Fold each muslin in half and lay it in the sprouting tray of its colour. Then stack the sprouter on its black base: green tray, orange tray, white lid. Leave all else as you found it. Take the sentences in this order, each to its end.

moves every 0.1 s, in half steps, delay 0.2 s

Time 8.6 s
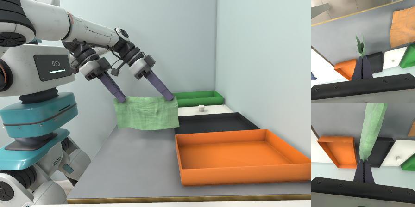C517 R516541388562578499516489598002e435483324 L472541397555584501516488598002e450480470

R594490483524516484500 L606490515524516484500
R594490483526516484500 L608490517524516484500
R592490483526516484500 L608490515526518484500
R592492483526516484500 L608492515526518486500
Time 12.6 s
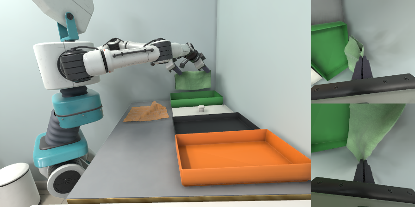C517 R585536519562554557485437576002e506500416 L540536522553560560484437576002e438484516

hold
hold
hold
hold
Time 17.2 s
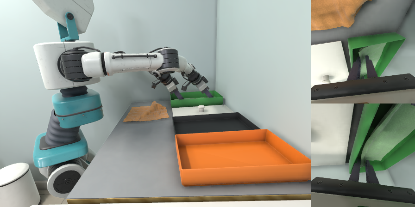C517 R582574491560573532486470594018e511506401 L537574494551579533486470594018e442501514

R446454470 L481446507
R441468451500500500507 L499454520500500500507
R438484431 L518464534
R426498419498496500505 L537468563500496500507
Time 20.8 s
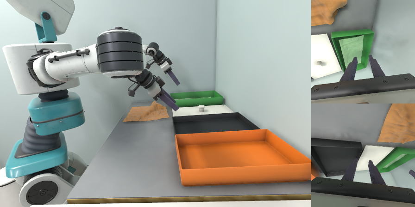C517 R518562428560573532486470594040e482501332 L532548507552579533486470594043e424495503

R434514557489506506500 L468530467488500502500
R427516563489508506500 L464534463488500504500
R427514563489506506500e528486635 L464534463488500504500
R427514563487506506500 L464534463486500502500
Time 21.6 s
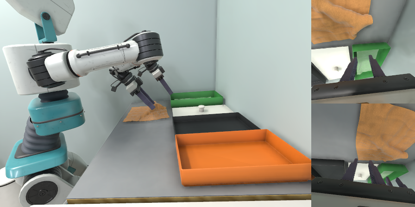C517 R487568454556582513497486599040e493497386 L517562491549585519487486598043e418497515

R425514565489506508500 L464532463486500502500
R425514563489506506500e451484607 L463532461488500502500
R428514558489504506500e447484596 L466532465488500504500
R445510548493504505500e455494570 L473524472490500504500
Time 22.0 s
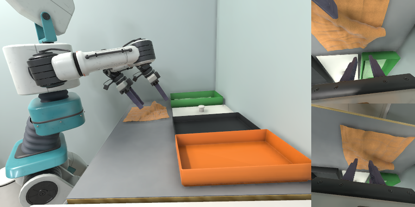C517 R471571467552585502503495600040e485498411 L509569483548587511487495599043e416500519

R463508532495502505500e469498544 L483516481494500501500
R482502515e485494519 L490510489496500501500
R495500505e495494505
hold
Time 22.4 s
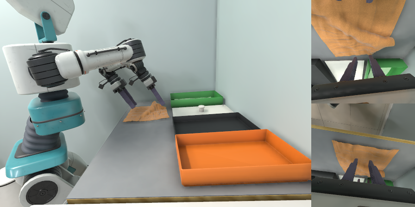C517 R462573475550587497505500600040e478497421 L505573478547588507487500599043e415502520

hold
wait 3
R502500500
hold
hold
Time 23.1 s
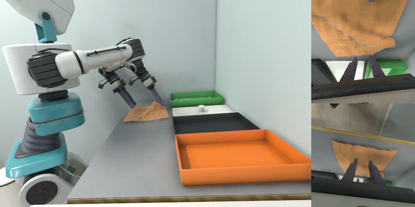C517 R462573475550587498505500600040e477496422 L504573478546588506486500599043e415502521

hold
R500510500 L502508500500494500500
R502522500 L502520500500488500500
R502538500 L500538500500490500500
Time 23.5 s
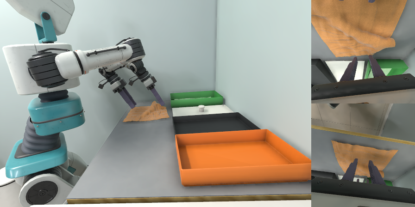C517 R462574475550587498505500600040e477497422 L505574478546588507485500599043e416503520

R500546500 L500548500500494500500
R500540500 L500542500
R498526498 L502526498
R498512498 L503512495500508500500
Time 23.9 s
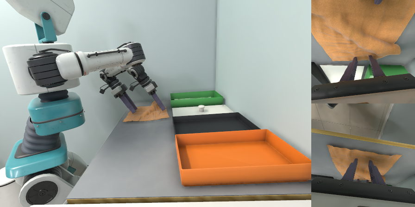C517 R463581475550587497505500600040e477500423 L505582478546588509480500598043e417506519

R500506500500500500500 L506506489500514500497
R500506500500500500503 L512506484500518500490
L513508480498520500490
R500506500500500502500 L513508480498522500490
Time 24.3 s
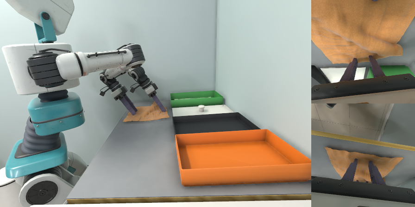C517 R463583475551586498505500600040e477502423 L506583477547588507486500599042e417508518

R500506500500500502503 L514506484500520500509
L514506484500518500500
R500506498500500502490 L510506486498512500490
L504506489498506500500
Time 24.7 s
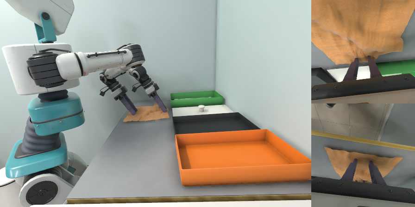C517 R463583475551586498505500600042e477502423 L508583474547588500500499600032e417508518

R500506498498500502490
hold
R500506500500498500490 L500508500500500500490
R502506500500498500490 L500508500500498500490
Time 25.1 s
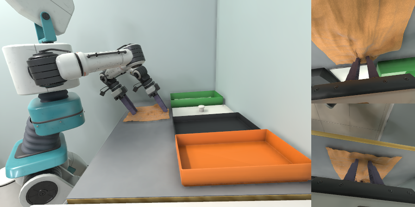C517 R463583475550586498505500600033e477502423 L509583472547588498505500600022e418509517

R502506500500498502490 L498506500500498502493
L498508500500500502493
R502506500500498502490
R502506500500498500490 L498506500498498502500
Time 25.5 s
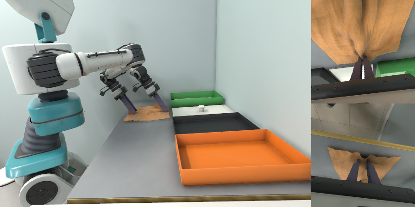C517 R463583475550586498504500600024e477502423 L509583472547588499504500600007e418509517

R502506500500498500490
R500506500500498500492
R500506500500500502492 L498508500500500500500
R500506500500500502492
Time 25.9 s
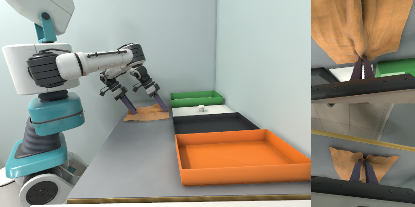C517 R463583475551586499502500600015e477501423 L509583472547588499503500600007e418509517

hold
R500506500500500500494
hold
hold
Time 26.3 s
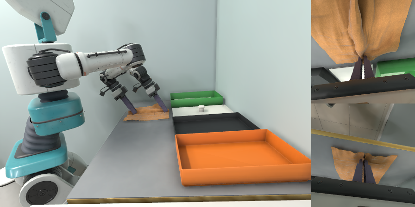C517 R463583475551586499503500600003e477501423 L509583472548588499503500600007e418509517

R500482502 L498484500
R500454502 L498456500
R502420500 L500418500
R500400500 L498400498
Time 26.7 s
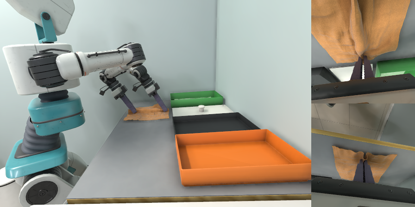C517 R463579475550586499503500600002e477499422 L509579473547588499503500600007e418506518

R502392500498498500500e493420483 L502392500
R504394499e483402481 L505392503498498500500
R516394497496492499500e483406470 L516394512493492497500
R528400495493484497500e494432462 L528402524489488494500
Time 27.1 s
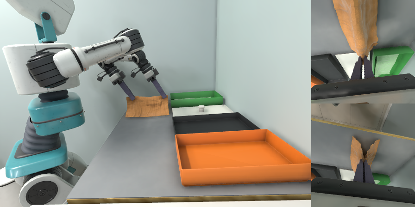C517 R463556475550587499502500600002e476482418 L509556473547588498502501600007e416495518

R544420495491476495500 L544422535484482490500
R558444495489470494500 L554444546480476487500
R566468493487466494500 L557470549477474485500
R568488493487464494500 L555488552477474485500
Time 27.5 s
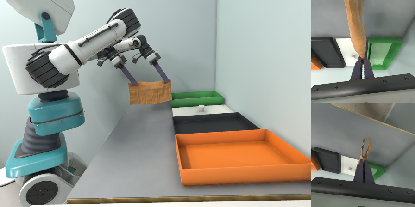C517 R470539474552585502488505599002e476472412 L516539478552585496492510599007e416490518

R570498493487466494500 L551498550477474485500
R570500493487466494500 L550498548477474485500
R570498495489466494500 L549498549477474485500
R568498497489466494500 L544496546479476485500
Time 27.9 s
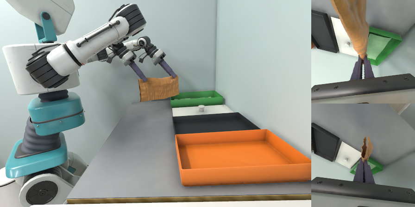C517 R487536472554584509460517590002e483473399 L529537491563577492473531591007e416495519

R557498499491474493500 L532498535484480488500
R540498499493482495500 L522498525489486492500
R520498499496490499500 L512500512493492495500
hold
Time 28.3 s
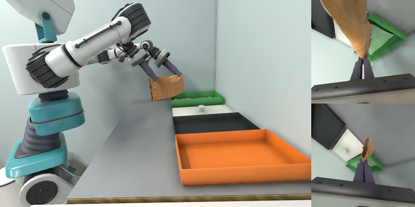C517 R500536472555582514444525579002e486474391 L536536499570571493463545581007e416498519

hold
hold
hold
hold
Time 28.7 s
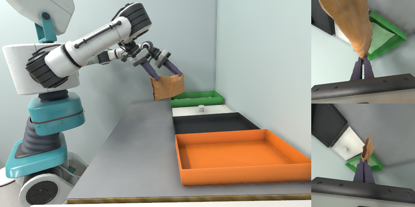C517 R500536472555582514442525578002e486475391 L537536499571570493462547580007e416499519

R498500500
hold
hold
hold
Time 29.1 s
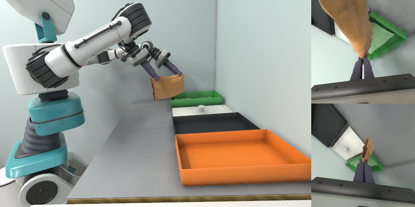C517 R500536472555582514442525578002e486475391 L537536499571570493462546580007e416499519

B500500499
B500500493
B500500483
B500500471
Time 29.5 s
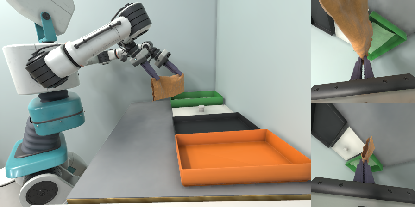C517 R500536471555582514443525578002e486475390 L537536498571570492463546580007e417499519

R502502498 L502500498 B500500459
L501500496 B500500449
B500500441
R500500498 B500500434
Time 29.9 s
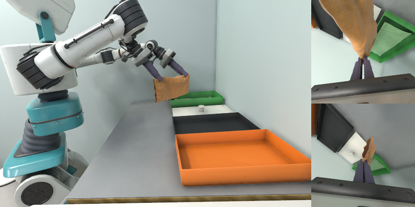C517 R506536456556582507453525584002e482475377 L546536478570570484473547584007e428499513

B500500428
B500500425
L502498498 B500500423
B500500423
